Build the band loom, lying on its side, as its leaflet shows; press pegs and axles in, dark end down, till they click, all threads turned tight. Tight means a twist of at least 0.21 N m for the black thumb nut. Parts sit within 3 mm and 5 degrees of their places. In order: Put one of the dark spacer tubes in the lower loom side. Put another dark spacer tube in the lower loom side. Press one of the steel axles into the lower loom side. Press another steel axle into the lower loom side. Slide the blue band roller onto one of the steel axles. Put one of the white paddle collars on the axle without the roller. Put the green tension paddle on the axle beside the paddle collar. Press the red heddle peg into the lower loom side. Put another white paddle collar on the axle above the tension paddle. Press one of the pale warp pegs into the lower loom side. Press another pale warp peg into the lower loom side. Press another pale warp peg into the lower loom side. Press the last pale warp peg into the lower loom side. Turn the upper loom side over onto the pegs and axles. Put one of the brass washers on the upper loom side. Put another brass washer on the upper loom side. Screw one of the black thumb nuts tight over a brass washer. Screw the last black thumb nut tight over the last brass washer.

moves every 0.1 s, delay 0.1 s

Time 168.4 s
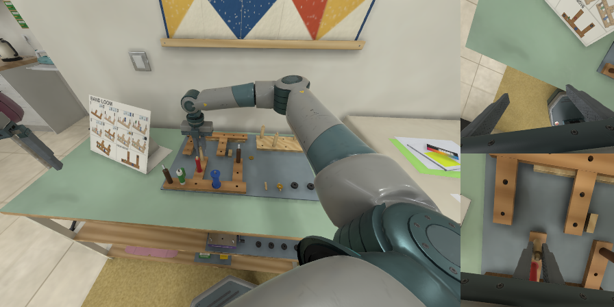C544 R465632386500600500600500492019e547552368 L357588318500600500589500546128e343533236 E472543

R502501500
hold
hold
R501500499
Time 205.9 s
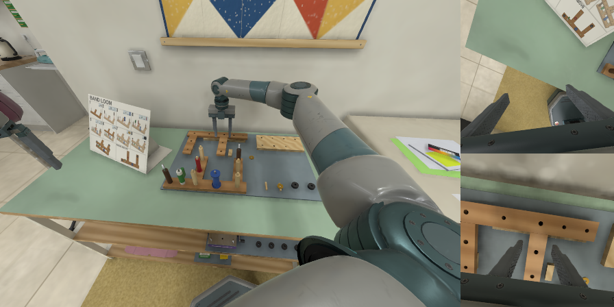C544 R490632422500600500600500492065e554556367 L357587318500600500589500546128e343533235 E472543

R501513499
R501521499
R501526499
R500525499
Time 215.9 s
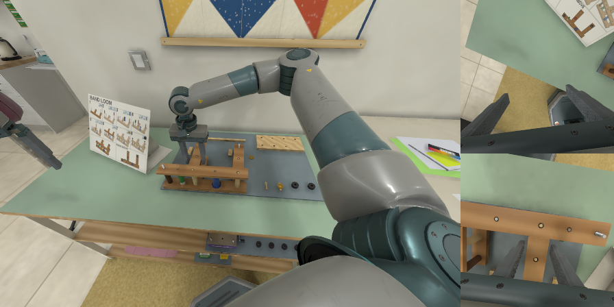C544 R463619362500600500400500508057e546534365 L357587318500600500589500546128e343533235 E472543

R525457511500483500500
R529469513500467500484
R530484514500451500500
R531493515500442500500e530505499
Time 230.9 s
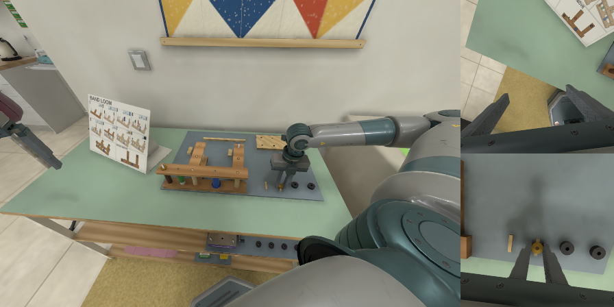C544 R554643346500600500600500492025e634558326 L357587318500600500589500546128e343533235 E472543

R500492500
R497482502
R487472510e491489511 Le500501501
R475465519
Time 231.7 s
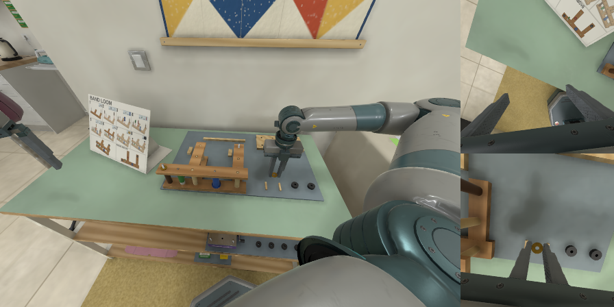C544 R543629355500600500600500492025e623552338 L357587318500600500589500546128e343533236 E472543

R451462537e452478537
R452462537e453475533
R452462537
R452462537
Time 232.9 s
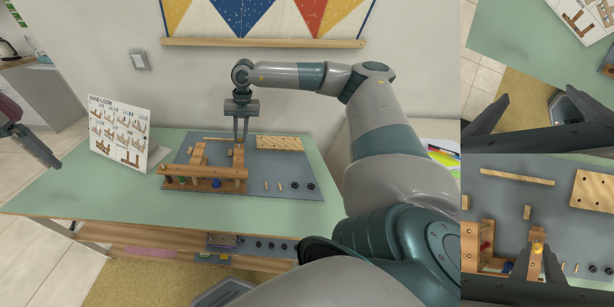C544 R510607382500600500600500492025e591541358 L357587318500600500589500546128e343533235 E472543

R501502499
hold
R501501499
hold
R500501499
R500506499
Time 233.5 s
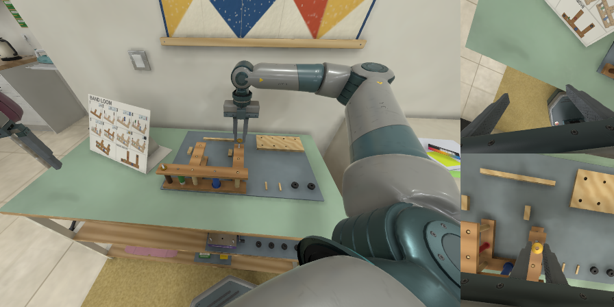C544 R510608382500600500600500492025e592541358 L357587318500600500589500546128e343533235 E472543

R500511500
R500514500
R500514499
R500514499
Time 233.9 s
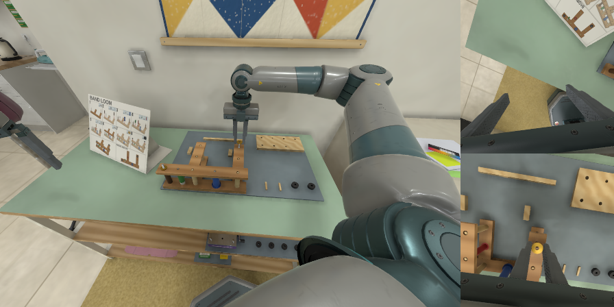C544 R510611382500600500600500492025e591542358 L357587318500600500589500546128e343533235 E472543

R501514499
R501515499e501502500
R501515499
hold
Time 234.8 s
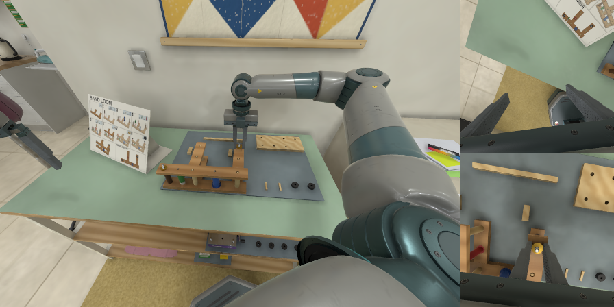C544 R510617382500600500600500492025e591544358 L357587318500600500589500546128e343533235 E472543

hold
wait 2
R501499499
R501491499
R502479498
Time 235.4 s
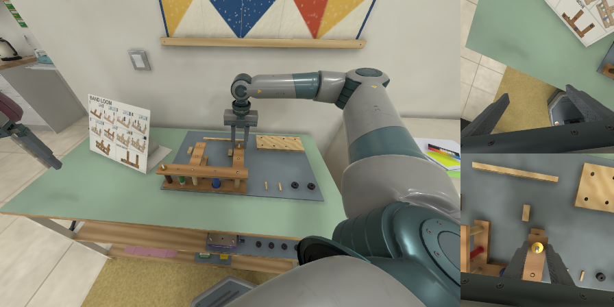C544 R510617382500600500600500492039e591544358 L357587318500600500589500546128e343533235 E472543

R509464494
R519456489500500500507
R535467480
R549488472
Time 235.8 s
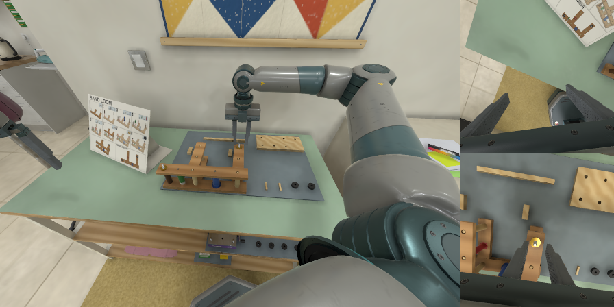C544 R512608381500600500600500492043e594541357 L357587318500600500589500546128e343533235 E472543

R558510468
R561523466e559517465
R561530466e559520461
R560533465e556520458
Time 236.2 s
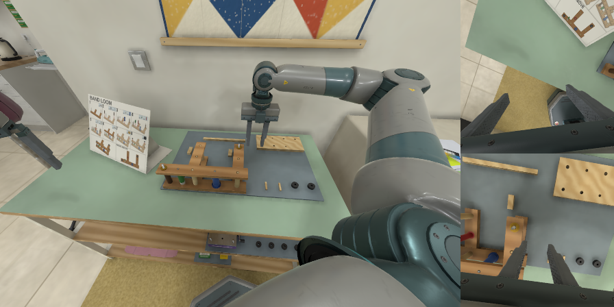C544 R528607372500600500600500492046e610543348 L357587318500600500589500546128e343533235 E472543

R560534465
R560534464
R561534465
R560534465
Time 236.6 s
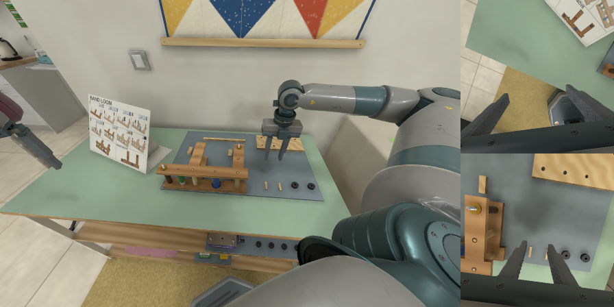C544 R549619360500600500600500492046e631552330 L357587318500600500589500546128e343533235 E472543

R557533466
R552533469
R539533477
R524532486
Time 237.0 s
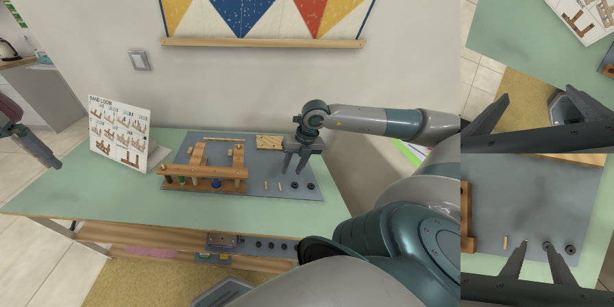C544 R566629350500600500600500492046e644557312 L357587318500600500589500546128e343533236 E472543

R511526493
R504519497
R502511498
hold
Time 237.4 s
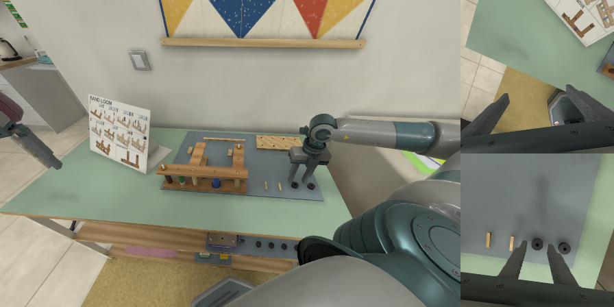C544 R570637348500600500600500492046e645558309 L357587318500600500589500546128e343533236 E472543

hold
hold
hold
R500506499
R500512499
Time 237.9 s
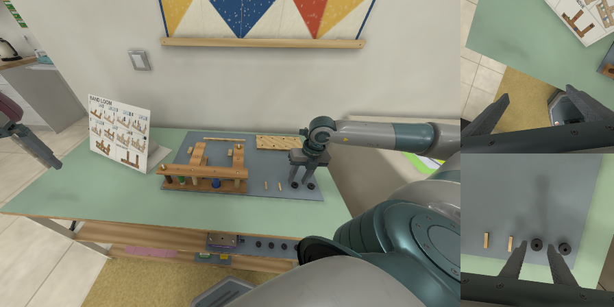C544 R571638348500600500600500492046e645558309 L357587318500600500589500546128e343533236 E472543

R500517499
R500518498
R500515499
hold
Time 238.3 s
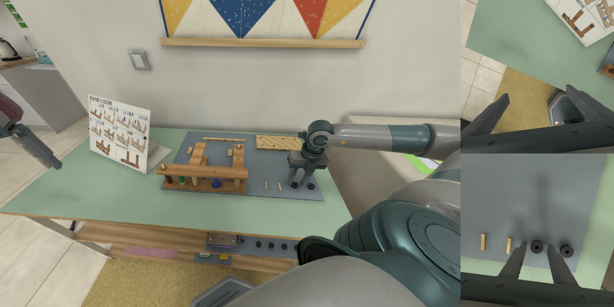C544 R571642347500600500600500492046e645558310 L357587318500600500589500546128e343533236 E472543

R500505499
hold
hold
R500501499500500500460
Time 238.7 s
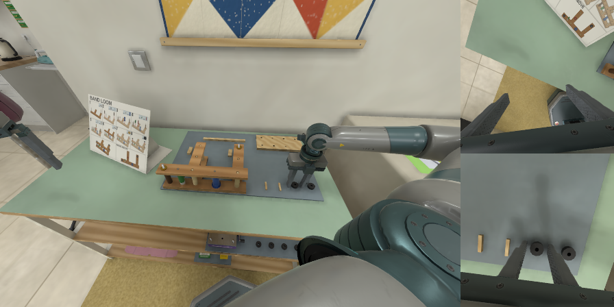C544 R570644347500600500600500492046e644558311 L357587318500600500589500546128e343533236 E472543

R500501499500500500460
R500501499500500500461
hold
R500499500
R500490499
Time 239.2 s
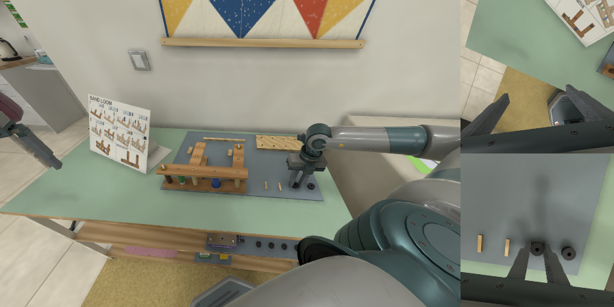C544 R570644347500600500600500492029e644558311 L357587318500600500589500546128e343533236 E472543

R499478500
R496461499
R491447499
R479442499500499500500
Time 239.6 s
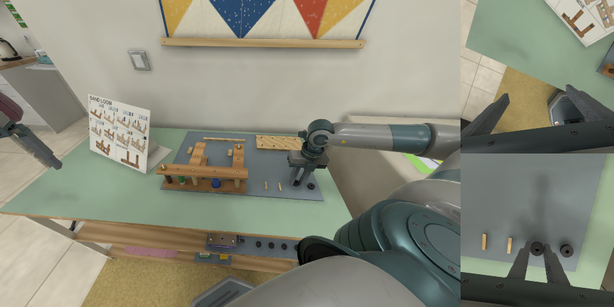C544 R570639348500600500600500492029e645558310 L357587318500600500589500546128e343533236 E472543

R467446499500496500500
R458459500500489500500
R453472500500483500500
R444481500500479500500e459482554 Le500500500
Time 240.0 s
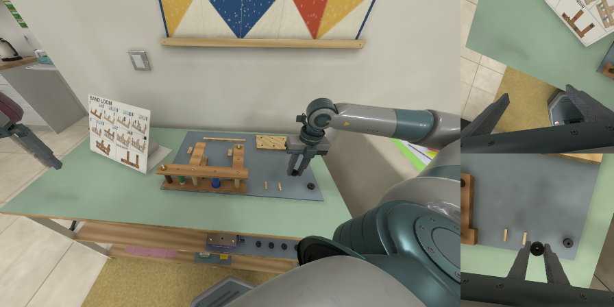C544 R560621348500600500600500498029e638555320 L357587318500600500589500546128e343533236 E472543

R435486500500477500500e448478561
R428488501500477500500e438475564
R424489500500478500500e432475562
R423490500500478501500e429477556
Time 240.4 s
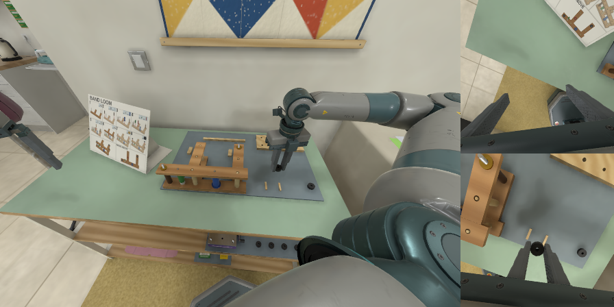C544 R543616348500600500598500519029e626550335 L357587318500600500589500546128e343533236 E472543

R423489500500478501500
R423490500500478501500
R423490500500478501500
R423490500500478501500
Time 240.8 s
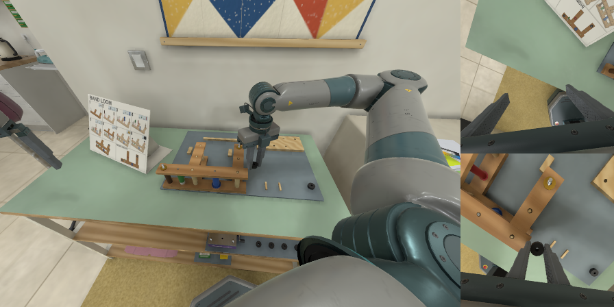C544 R519613349500600500591500542029e603543352 L357587318500600500589500546128e343533235 E472543

R423490500500478501500e421487528
R423490500500478501500e421486522
R423490500500478501500
R423490500500478501500
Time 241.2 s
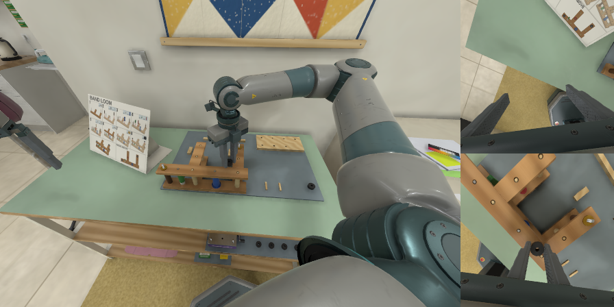C544 R495610350500600500578500562029e579539362 L357587318500600500589500546128e343533235 E472543

R423489500501478501500
R423489501501478501500
R424490500501478501500e424493499
R424490501501478501500
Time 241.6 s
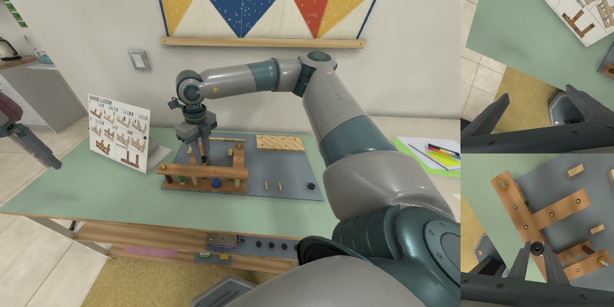C544 R471606350501600499561500579029e554536366 L357587318500600500589500546128e343533235 E472543

R424490501501478501500
R427490501501478501500
R434492501501480501500
R451501500501485501500
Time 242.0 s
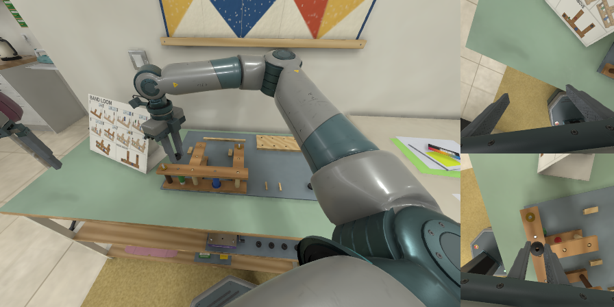C544 R447603351501600499541500591029e531535364 L357587318500600500589500546128e343533235 E472543

R469510500501491501500
R485515501
R495514501
R499509501500499501500
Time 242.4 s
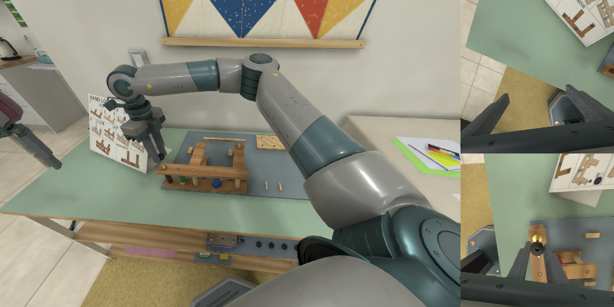C544 R434604351500600500528500596029e519537361 L357587318500600500589500546128e343533235 E472543

hold
hold
hold
hold
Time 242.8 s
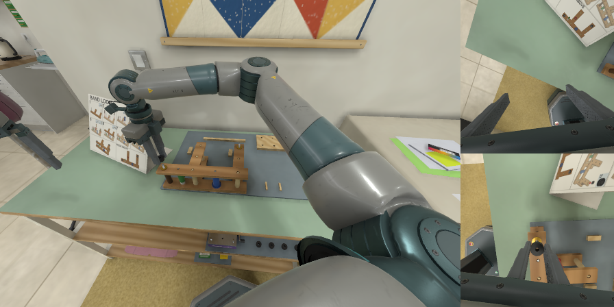C544 R434606351500600500527500596029e518538361 L357587318500600500589500546128e343533235 E472543

R502506499
R502511499
R501514499
R501514500
R501513500
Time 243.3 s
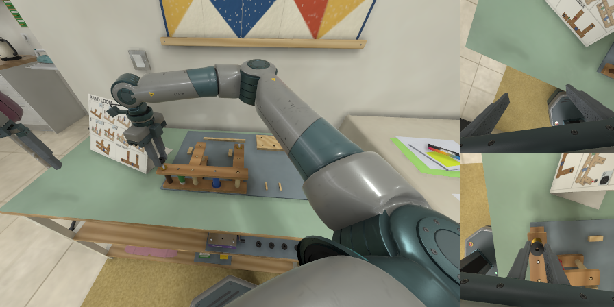C544 R434609351500600500528500596029e518540361 L357587318500600500589500546128e343533235 E472543

R501511500
R501508500
hold
R501502499
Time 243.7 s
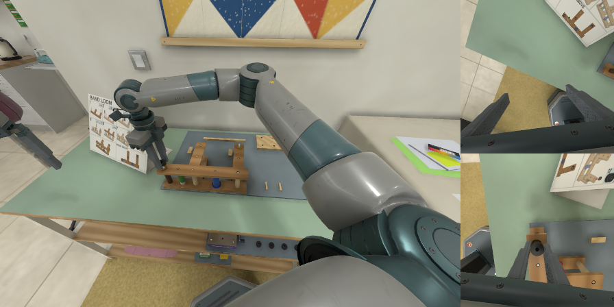C544 R434612351500600500528500596029e518542362 L357587318500600500589500546128e343533235 E472543

hold
hold
R501503499
R501505499
R501507499
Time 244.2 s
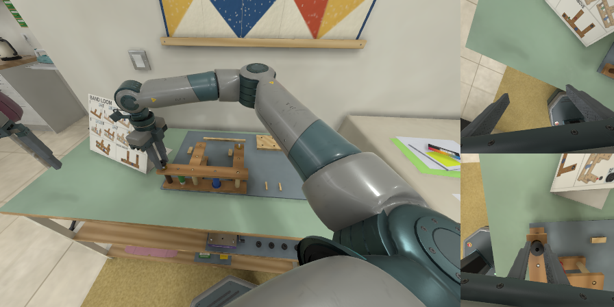C544 R434613351500600500528500596029e518542362 L357587318500600500589500546128e343533235 E472543

R501506500500504500500e500500500
R501505500500523500500e498496499
R502502500500544500500
R501501499500561500500
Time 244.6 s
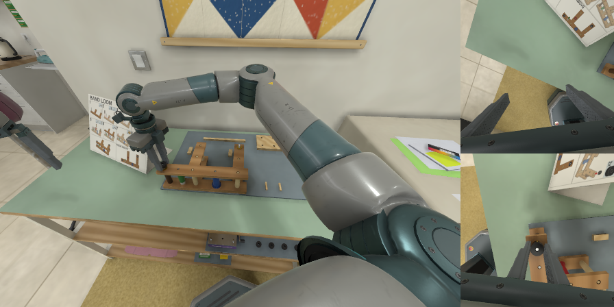C544 R433615351500600500545500589029e518542362 L357587318500600500589500546128e343533235 E472543

R501501499500570500500
R501501499500573500500
R501501499500574500500
R501501499500574500500e499491498
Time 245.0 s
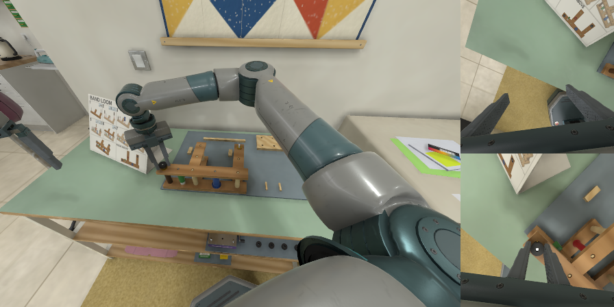C544 R433615351500600500594500534029e518540361 L357587318500600500589500546128e343533235 E472543

R501501499500575500500
R501501499500575500500
R501501499500575500500
R501501499500575500500e499491498
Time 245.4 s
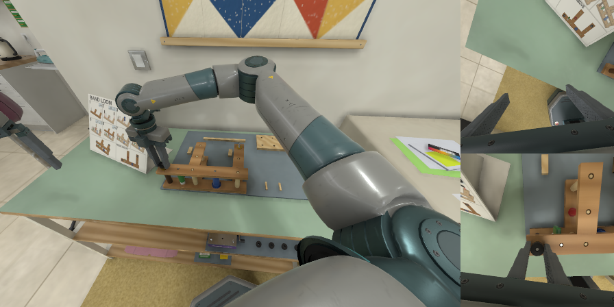C544 R433615351500600500590500456029e517537361 L357587318500600500589500546128e343533235 E472543

R501501499500575500500
R501501499500575500500
R501501499500575500500e498489497
R501501500500574500500
